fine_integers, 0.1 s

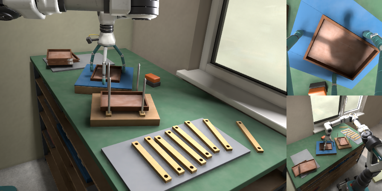R 377 -500 857, 4 -1 -100, 99 -13 5, 173, tips 0 -97 198, 79 46 199, -78 45 199. Base. Camera -722 -491 1290, 88 -16 -44, -14 -99 8
37678,-49961,85721,23323,20446,364,17268,0,-9663,19843,7854,4599,19921,-7840,4536,19919,0,0,0

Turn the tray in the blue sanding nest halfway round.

37684,-49959,85729,23319,20442,373,16873,0,-9063,19943,7928,4632,19921,-7918,4577,19913,-5,10,0
